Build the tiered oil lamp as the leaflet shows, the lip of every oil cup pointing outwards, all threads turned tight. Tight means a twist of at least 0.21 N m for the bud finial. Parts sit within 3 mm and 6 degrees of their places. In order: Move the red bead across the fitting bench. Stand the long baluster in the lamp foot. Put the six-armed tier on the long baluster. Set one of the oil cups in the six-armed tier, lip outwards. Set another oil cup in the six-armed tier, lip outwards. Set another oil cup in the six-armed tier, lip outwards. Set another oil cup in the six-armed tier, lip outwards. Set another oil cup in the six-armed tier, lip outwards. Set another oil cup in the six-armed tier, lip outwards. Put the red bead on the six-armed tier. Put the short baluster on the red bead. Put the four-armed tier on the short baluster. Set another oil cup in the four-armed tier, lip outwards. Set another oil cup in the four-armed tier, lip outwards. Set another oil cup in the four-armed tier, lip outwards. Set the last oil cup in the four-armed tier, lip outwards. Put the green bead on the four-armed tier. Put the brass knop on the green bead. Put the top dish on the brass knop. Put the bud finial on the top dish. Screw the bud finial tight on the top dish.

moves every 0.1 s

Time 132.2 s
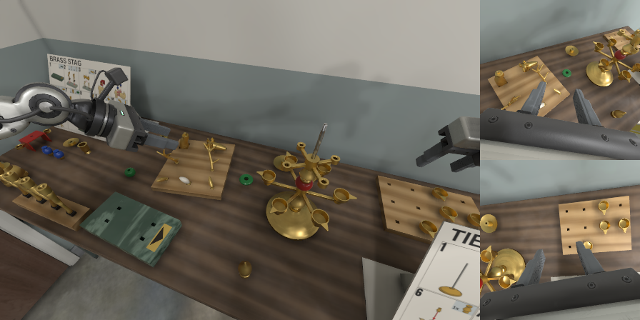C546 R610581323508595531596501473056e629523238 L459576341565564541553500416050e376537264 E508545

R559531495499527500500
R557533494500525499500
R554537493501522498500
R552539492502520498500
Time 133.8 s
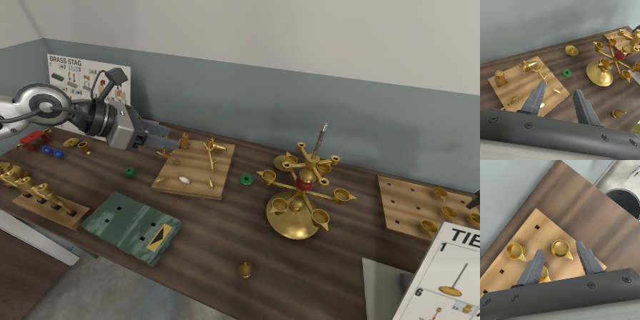C546 R662621316531593520555500416056e628534244 L459576341565564541553500416050e376537264 E508545

R501520501
R500513501
R500506500
R500501500
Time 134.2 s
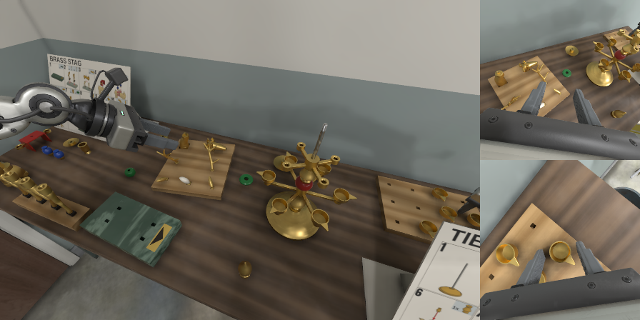C546 R662627316531593520555500417056e626536247 L459576341565564541553500416050e376537264 E508545

hold
hold
R500500500500499500460
R500500500500499500460
R500500500500500500460
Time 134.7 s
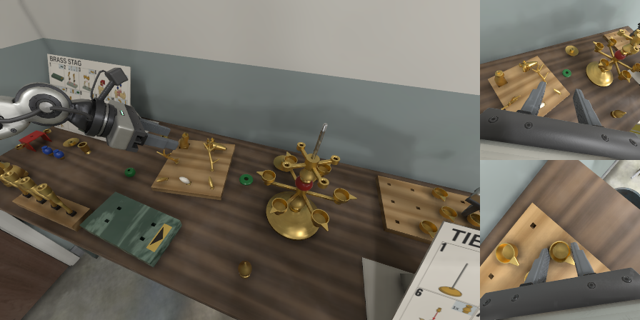C546 R662627316531593521556500417034e627536247 L459576341565564541553500416050e376537264 E508545

R500500500500500500490
R500491500500500500490
R499476500500500500490
R493466502501495500500
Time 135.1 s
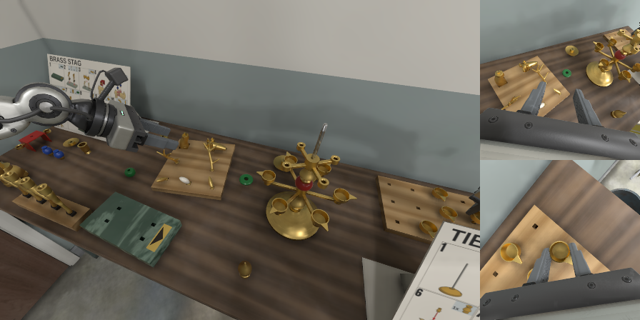C546 R662622316531593521556500417033e627535245 L459576341565564541553500416050e376537264 E508545

R480465505500485500500
R468467508500476500500
R458468512500469500500
R452470512500464500500
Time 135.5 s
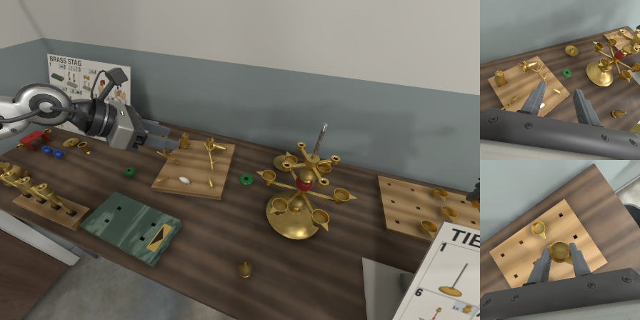C546 R649607319523593530580500440033e629531236 L459576341565564541553500415050e376537264 E508545

R449470512500463500500
R449470512500463501500
R449471511499463501500
R449471511499463500500
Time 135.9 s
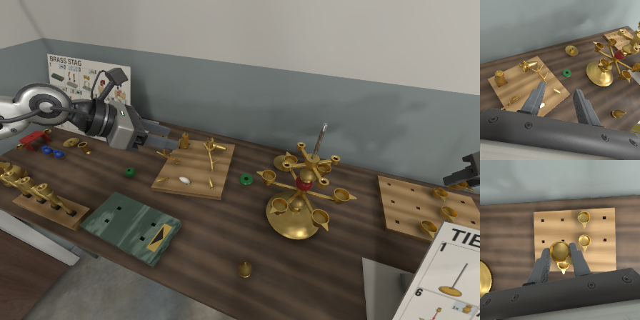C546 R627594324503593537600500492033e630529233 L459576341565564541553500415050e376537264 E508545

R449470510500463500500
R449470509500463501500
R450470509500463501500
R450470509500463500500
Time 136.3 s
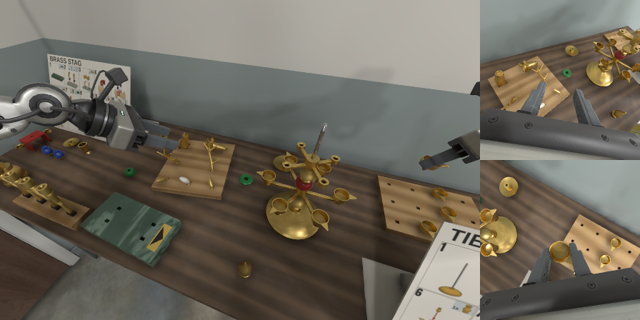C546 R605581328483593533589500546033e629527239 L459576341565564541553500416050e376537264 E508545

R450470509500463500500e491486529
R451470508500463500500
R451471507500463500500
R451473507500463500500
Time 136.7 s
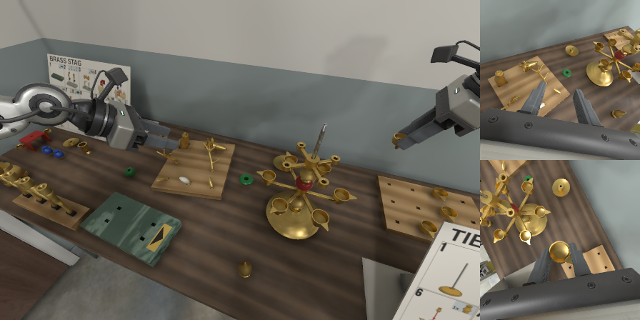C546 R583568332468593519550500586033e624521253 L459576341565564541554500416050e376537264 E508545

R452477507500463500500
R453483507500463500500
R453490507500463500500e470492540
R453499507500464500500e467495538
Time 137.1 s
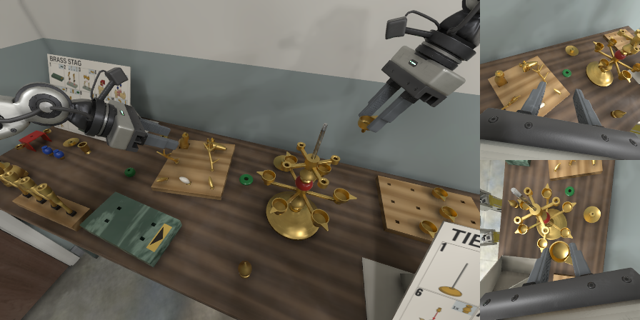C546 R562560334463593499496500600033e612517270 L459576341565564541554500416050e376537264 E508545

R455509506500464500500e464501538
R460517506500468500500
R468520505501474500500
R480517503501483501500
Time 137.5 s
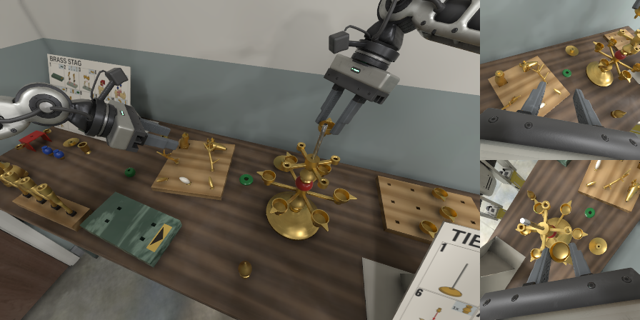C546 R545566337468593481450500587033e598519284 L459576341565564541554500416050e376537264 E508545

R492508501
R499501500500499500500
R500499500
hold
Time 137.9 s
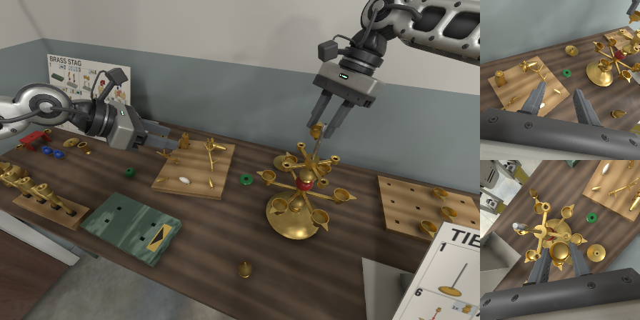C546 R543568337469593480445500584033e596520286 L459576341565564541553500416050e376537264 E508545

R494502501500499500500
R483506501
R480509500500499500500
R487510500500499500500
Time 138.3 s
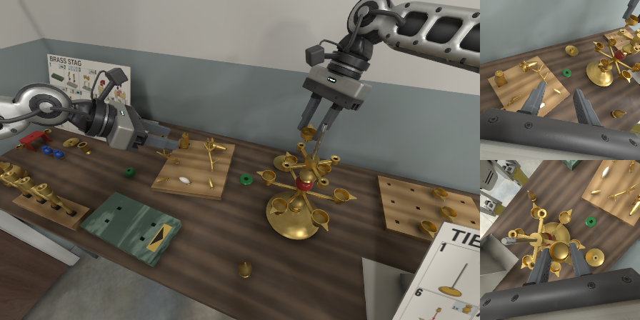C546 R537570337469593479444500583033e593521288 L459576341565564541554500416050e376537264 E508545

R496511500
R500511500
R505508500
R511504500
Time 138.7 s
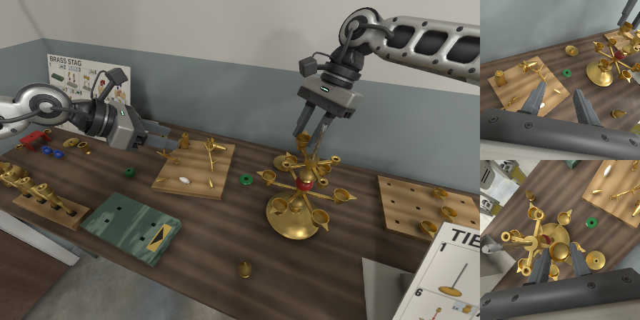C546 R537575337469593479443500582033e593523288 L459576341565564541553500416050e376537264 E508545

R515501499
R517500498
R513500498
hold
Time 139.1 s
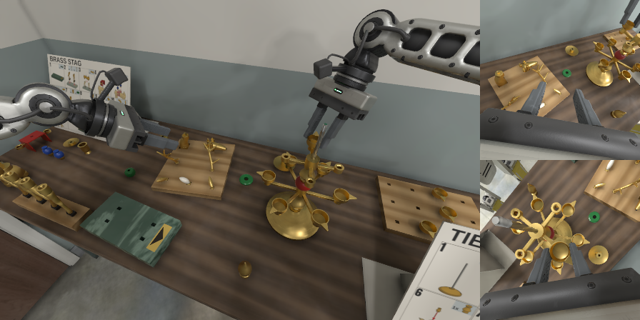C546 R543575337469593479443500583033e596524286 L459576341565564541553500415050e376537264 E508545

hold
hold
R500500500500500500523
hold
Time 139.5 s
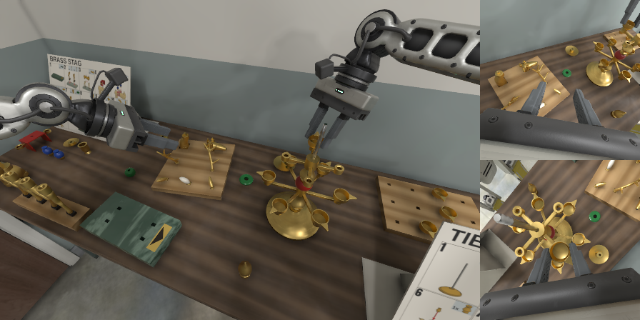C546 R543575337469593479443500582035e596524286 L459576341565564541553500416050e376537264 E508545

hold
hold
R503492501
R509477504500502500500
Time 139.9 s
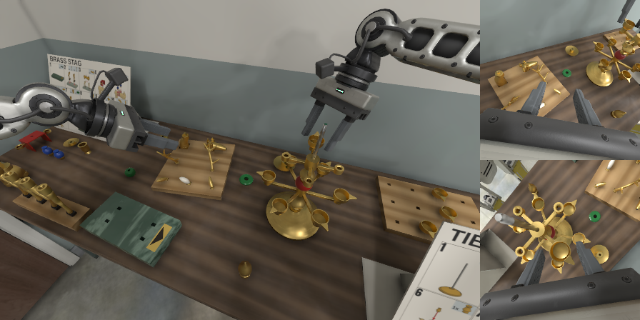C546 R544574337469593479443500582056e596523286 L459576341565564541553500416050e376537264 E508545

R518465506500508500500
R528460505500518500500e514479486
R536467502500527500500
R541482501500533500500
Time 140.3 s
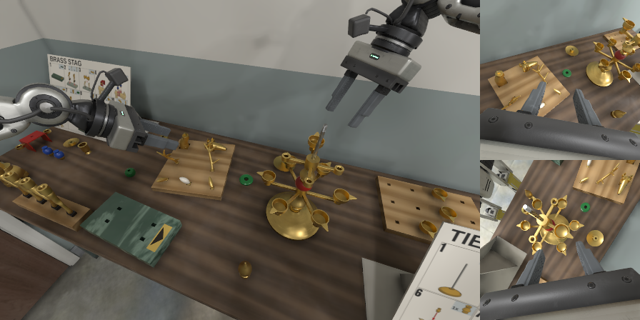C546 R555559339465593488466500594056e603516280 L459576341565564541553500415050e376537264 E508545

R543498501500535500500
R545511501500536500500
R545521501500536500500
R546528501500536500500
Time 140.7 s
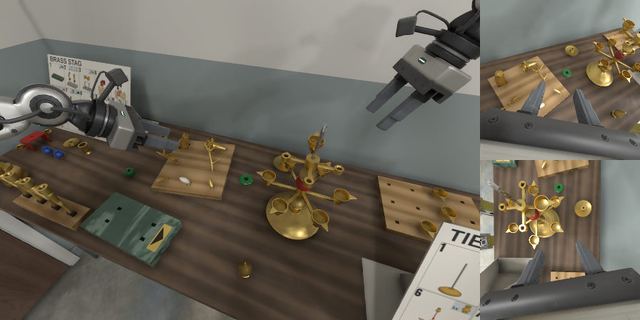C546 R574562339463593508519500598056e615518266 L459576341565564541553500415050e376537264 E508545

R546532501500536500500
R546534501500536500500e516509474
R547534500500536500500
R547534500500537500500
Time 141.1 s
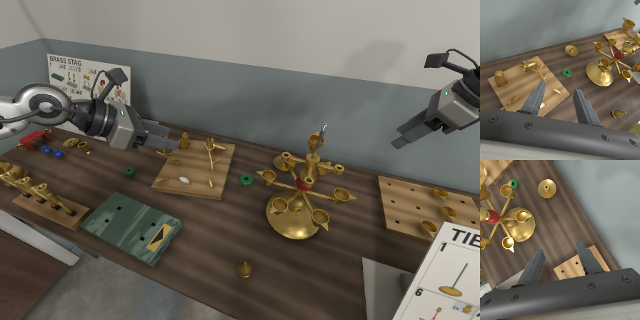C546 R595576340473593526568500573056e623523255 L459576341565564541553500416050e376537264 E508545

R547535500500537500500
R548535500500536500500
R549534499500536500500
R548534498500536500500
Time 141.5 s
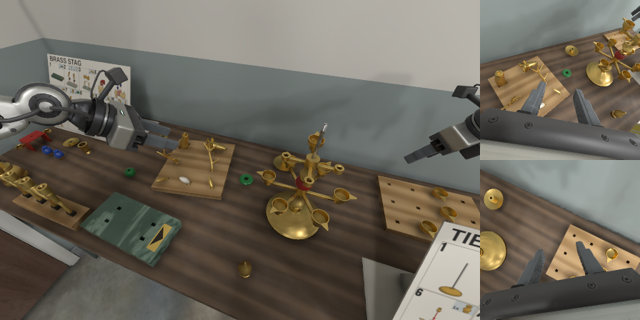C546 R616591340490593536596500527056e626528249 L459576341565564541553500416050e376537264 E508545

R548534497500537500500
R548534497500537500500e498506506
R548534497500536499500e496506512
R547534497500535499500e493509517
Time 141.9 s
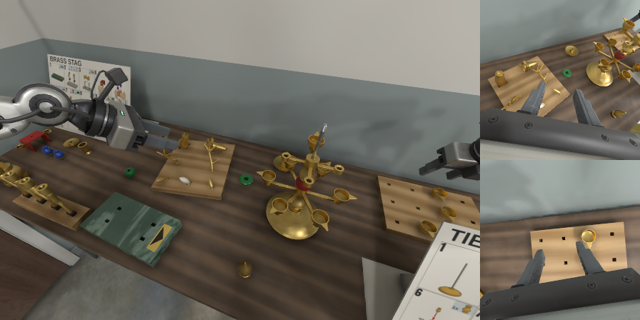C546 R637607339510593536596500472056e625531251 L459576341565564541554500416050e376537264 E508545

R541531497500532500500
R533524498500526500500
R521515499500517500500
R509506500
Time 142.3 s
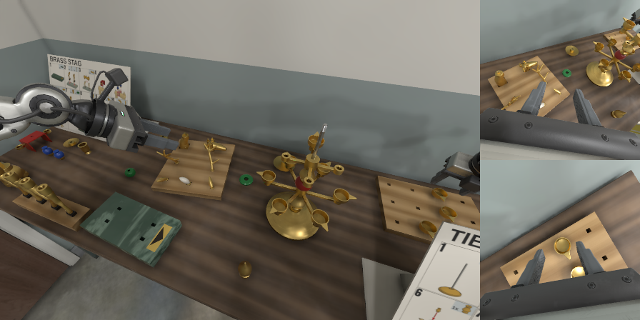C546 R652618337523593529578500438056e622536258 L459576341565564541554500416050e376537264 E508545

R502501500500502499500
hold
hold
hold
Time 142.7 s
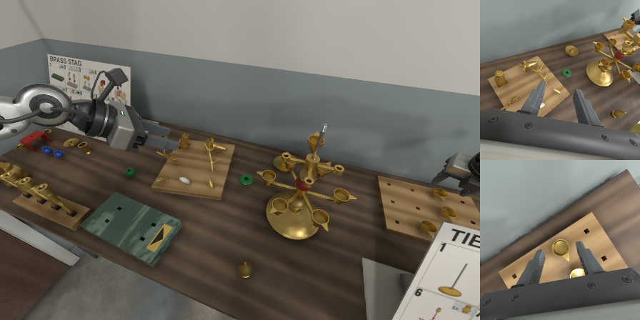C546 R652618337524593529577500436056e622536259 L459576341565564541553500416050e376537264 E508545

R500510501500499500500
R501519502
R501521502
R500517501
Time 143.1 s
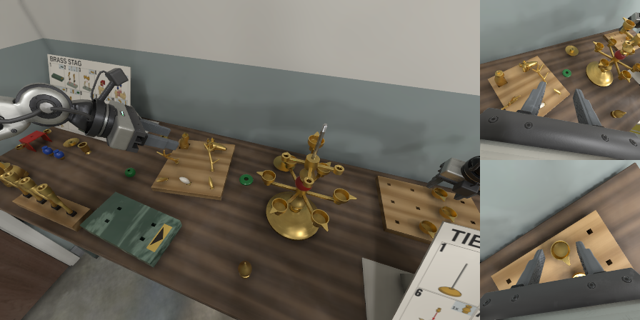C546 R652624338524593529578500437056e620540261 L459576341565564541553500416050e376537264 E508545

R500510500
hold
hold
hold
R500500500500500500460
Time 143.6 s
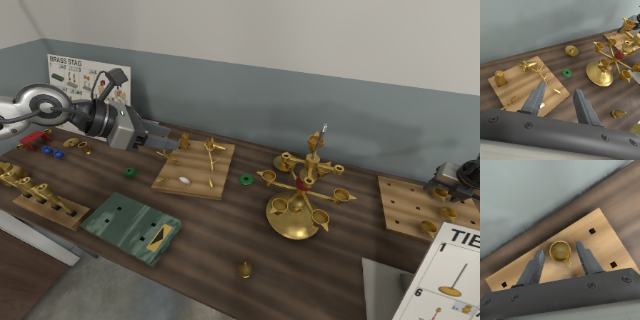C546 R652627338524593529578500437056e619541262 L459576341565564541553500416050e376537264 E508545

R500500500500500500460
R500500500500500500460
R500500500500500500465
hold
hold
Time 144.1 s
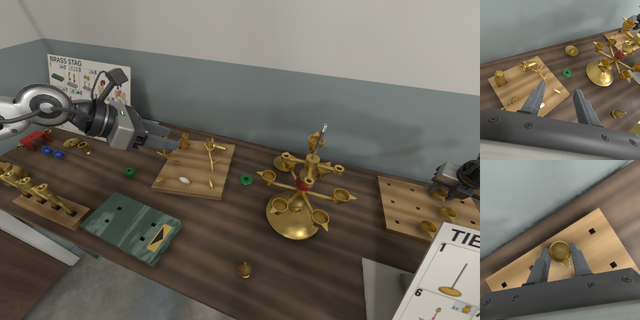C546 R652627338524593529578500437035e619541262 L459576341565564541553500416050e376537264 E508545

R500492500
R499477500
R493466499500496500500
R482465496500491501500
